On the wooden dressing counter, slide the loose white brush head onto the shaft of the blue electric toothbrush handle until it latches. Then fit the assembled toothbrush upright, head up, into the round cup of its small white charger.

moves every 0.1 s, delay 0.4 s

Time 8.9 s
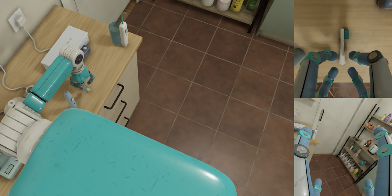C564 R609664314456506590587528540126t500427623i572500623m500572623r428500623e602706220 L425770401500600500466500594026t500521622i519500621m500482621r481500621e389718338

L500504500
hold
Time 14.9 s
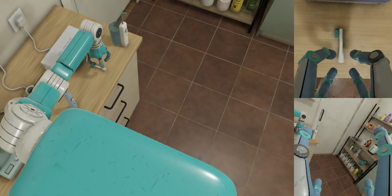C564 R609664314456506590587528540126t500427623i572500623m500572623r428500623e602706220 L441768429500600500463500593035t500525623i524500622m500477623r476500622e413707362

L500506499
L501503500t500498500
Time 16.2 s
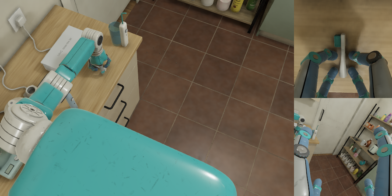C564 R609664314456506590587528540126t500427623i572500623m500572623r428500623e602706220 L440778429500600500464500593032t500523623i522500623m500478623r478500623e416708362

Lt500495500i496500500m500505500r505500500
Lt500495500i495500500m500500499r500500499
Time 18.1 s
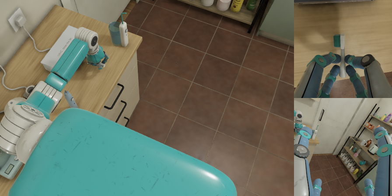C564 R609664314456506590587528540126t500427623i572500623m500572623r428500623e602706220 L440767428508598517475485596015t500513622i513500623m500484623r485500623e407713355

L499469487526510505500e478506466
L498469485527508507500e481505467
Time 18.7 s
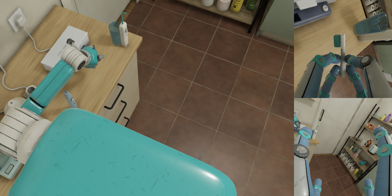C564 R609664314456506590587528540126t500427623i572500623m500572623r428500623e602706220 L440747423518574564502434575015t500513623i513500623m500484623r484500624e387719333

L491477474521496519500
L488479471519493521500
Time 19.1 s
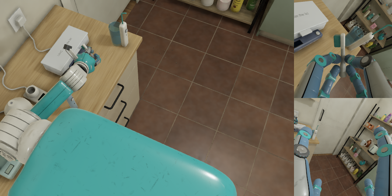C564 R609664314456506590587528540126t500427623i572500623m500572623r428500623e602706220 L437734414510549587521414546015t500513623i513500623m500484623r484500624e382721319

L476496458513486522500i497501498r504501498
L474501457510486521500i497501499r504501499
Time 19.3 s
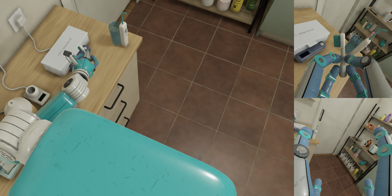C564 R609664314456506590587528540126t500427623i572500623m500572623r428500623e602706220 L435729409500536593532412534015t500513623i513500623m500484623r484500623e382723312

L474507459507486518500i497501499r504501499
L476510465505488514500i497501499r504501499
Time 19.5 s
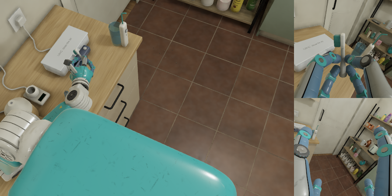C564 R609664314456506590587528540126t500427623i572500623m500572623r428500623e602706220 L431725401487523597543414526015t500513623i513500623m500484623r484500623e384724304

L481510473503491510500i497501499r504501498
L487507483502494506500i497501499r504501498
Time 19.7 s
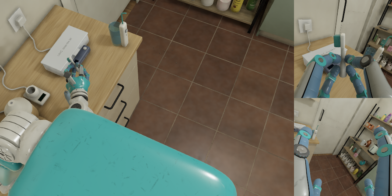C564 R609664314456506590587528540126t500427623i572500623m500572623r428500623e602706220 L426725392475512596554419524015t500513623i513500623m500484623r484500623e385724295

L494503493i497502499r504501498
Lt500497498i497502498r504501498
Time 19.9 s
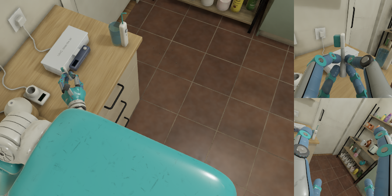C564 R609664314456506590587528540126t500427623i572500623m500572623r428500623e602706220 L420727383464504593561425527015t500513623i513500623m500484623r484500624e385723286

L500499500i497502498r504501498
Li497502499r504501499
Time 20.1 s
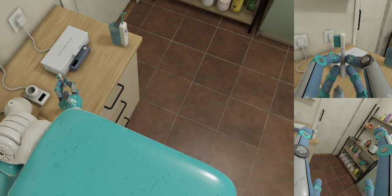C564 R609664314456506590587528540126t500427623i572500623m500572623r428500623e602706220 L416729378459500591564429529015t500513623i513500623m500484623r484500624e385721281

L500501499t500495498i493502497m500509496r508502497
L500506497t500493497i490502495m500513494r512502495
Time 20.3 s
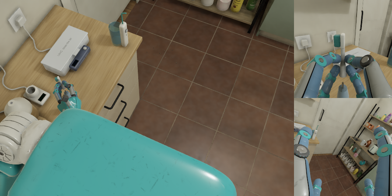C564 R609664314456506590587528540126t500427623i572500623m500572623r428500623e602706220 L415729377458499591564429529015t500513623i513500623m500484623r484500623e385721280

L500510497499500500500i489502494m500513493r512502494
L500511498i490502495r511502495
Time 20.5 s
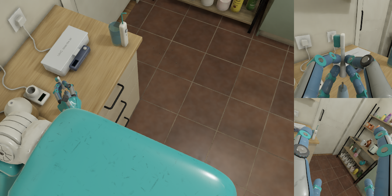C564 R609664314456506590587528540126t500427623i572500623m500572623r428500623e602706220 L415729377458499591564429529015t500512623i513500623m500484623r484500623e385721280

L500510499i490502496m500512494r511502495
L500510500i491502495r511502494
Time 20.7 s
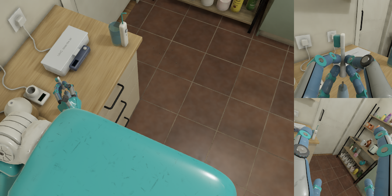C564 R609664314456506590587528540126t500427623i572500623m500572623r428500623e602706220 L416730377458499591564429529014t500512623i513500623m500485623r485500623e385721280

L500509500i491502495r511502494
L500507500i491502495r511502494
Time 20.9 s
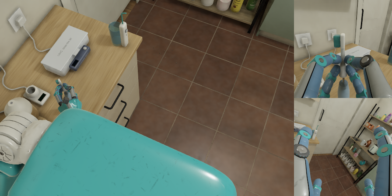C564 R609664314456506590587528540126t500427623i572500623m500572623r428500623e602706220 L415733376458499591564429530013t500512623i512500622m500486623r485500623e385721279

L500506500i491502495r511502494
L500505500i491503495r511502495
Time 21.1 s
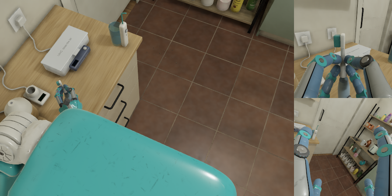C564 R609664314456506590587528540126t500427623i572500623m500572623r428500623e602706220 L416735376458499591564429530013t500512623i512500623m500486623r485500623e385721279

L500506499i491503495m500511494r510502495
L499507500i490503495r510502495
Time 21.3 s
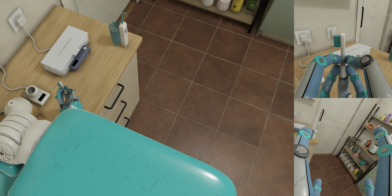C564 R609664314456506590587528540126t500427623i572500623m500572623r428500623e602706220 L416737376458499591564429530013t500512623i512500622m500486623r486500623e386721280

Lt500493496i490503495r510502495
L500506499i491503495r510503495
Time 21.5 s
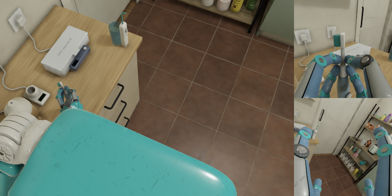C564 R609664314456506590587528540126t500427623i572500623m500572623r428500623e602706220 L416738376458499591564429529013t500512623i512500622m500486623r486500623e386721280

Li491503495r510503495
Li491503495r510503495
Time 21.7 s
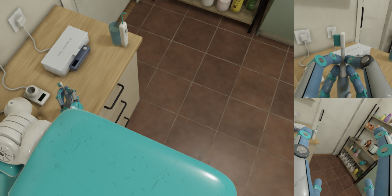C564 R609664314456506590587528540126t500427623i572500623m500572623r428500623e602706220 L416738376458498591564429529013t500512623i512500622m500486622r486500623e386722280

Li491503496r510503496
L499503499i491503496r510503496
L498496500i491503495m500510495r510503495
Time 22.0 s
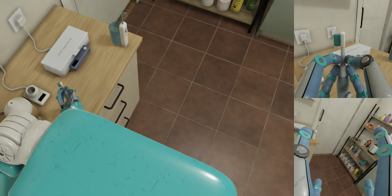C564 R609664314456506590587528540126t500427623i572500623m500572623r428500623e602706220 L416738376458498591565429529013t500512623i512500622m500486622r486500623e386722280

L495487501499499500500i491503495r510503495
L491479503500496500500i491503496r510503495
L486475506500491500500t500494497i491503496r510503495
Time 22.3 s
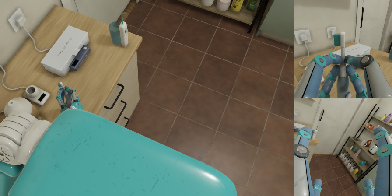C564 R609664314456506590587528540126t500427623i572500623m500572623r428500623e602706220 L416738376458498591565429529013t500512622i512500622m500486622r486500623e386722280

L479475509500486500500i491503496r511503495
L472478512500483500500i491503496r511503495
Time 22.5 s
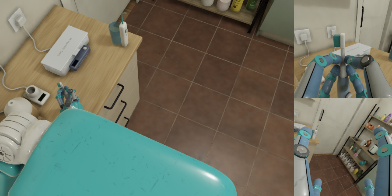C564 R609664314456506590587528540126t500427623i572500623m500572623r428500623e602706220 L415737377458500591564429530013t500511622i512500622m500486622r486500623e386721280

L466482514500482500500i491503496r511503495
L463486515500482501500i491503496r511503495
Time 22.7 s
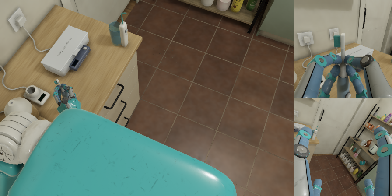C564 R609664314456506590587528540126t500427623i572500623m500572623r428500623e602706220 L413733377454499589563429532013t500511622i512500622m500486622r486500623e386721279

L461490516501482501500i491503496r511503495
L460493516501482500500i491503496r511503495
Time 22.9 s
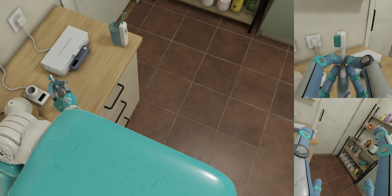C564 R609664314456506590587528540126t500427623i572500623m500572623r428500623e602706220 L407728379444500583559429539013t500511622i512500622m500486622r486500623e388723280

L460496516500482500500t500493497i491503496r511503495
L462499515500482500500i491504495r511503495
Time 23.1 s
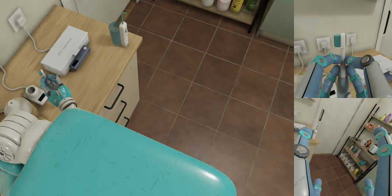C564 R609664314456506590587528540126t500427623i572500623m500572623r428500623e602706220 L399724382433500575553429547013t500511622i512500622m500486622r486500623e391725283

L465501514500482500500t500494497i491504495r511503495
L470502512500483500500i491504495r511503495
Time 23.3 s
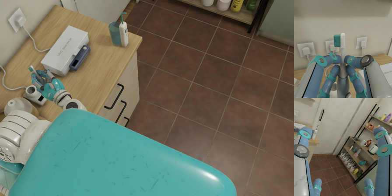C564 R609664314456506590587528540126t500427623i572500623m500572623r428500623e602706220 L391723386424499565547429553013t500511622i512500622m500486622r486500623e393726288

L477503509500485500500i492504496r511503495
L485504506500487500500i492504496r511503495
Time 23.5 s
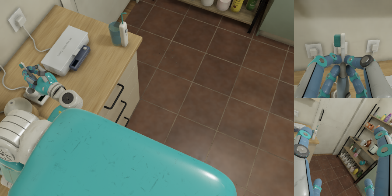C564 R609664314456506590587528540126t500427623i572500623m500572623r428500623e602706220 L384723388418499557541430558013t500511622i512500623m500486622r486500623e394728293

L492503503500491500500i492504496r511503495
L496501502500494500500i492504496r511503495
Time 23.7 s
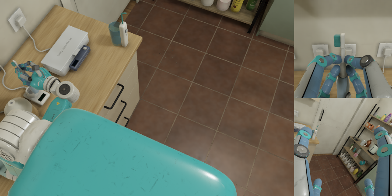C564 R609664314456506590587528540126t500427623i572500623m500572623r428500623e602706220 L376723391411499546533430563013t500511623i511500622m500486622r485500623e396729300

Li492504496r511504495
Li492504496r511504495
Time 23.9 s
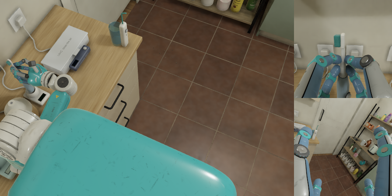C564 R609664314456506590587528540126t500427623i572500623m500572623r428500623e602706220 L370724393406499533524430567013t500511623i512500622m500486622r485500623e397729306

L500499499i492504496r511504495
Li492504496r511504495
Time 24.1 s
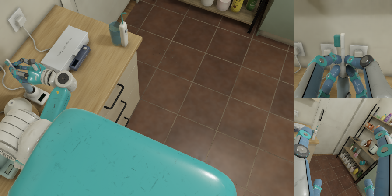C564 R609664314456506590587528540126t500427623i572500623m500572623r428500623e602706220 L369725394404499527520430568013t500511623i512500622m500486622r485500623e399730309

Li492504496r511504495
Li492504496r511504495
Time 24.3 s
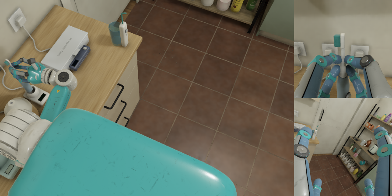C564 R609664314456506590587528540126t500427623i572500623m500572623r428500623e602706220 L369725394403499525519430569013t500511623i512500622m500486622r485500623e400730311

L501501500i492504496r511504495
L501503501i492504496r511504495
L501503502i492504496r511504495
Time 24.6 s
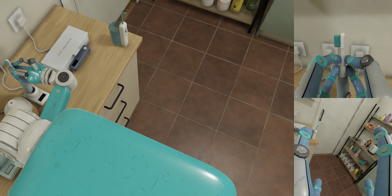C564 R609664314456506590587528540126t500427623i572500623m500572623r428500623e602706220 L369725394403499526519430569013t500511623i512500622m500486622r485500623e400730311

L501504502i492504496r511504495
L501504501i492504496r511504495
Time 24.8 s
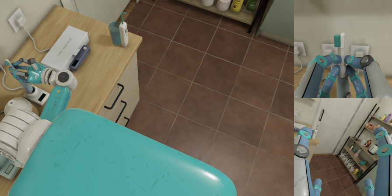C564 R609664314456506590587528540126t500427623i572500623m500572623r428500623e602706220 L369726394403499526519430569013t500511623i512500622m500486622r485500623e400730311

L500504499i492504496r511504495
L500505499i492504496r511504495
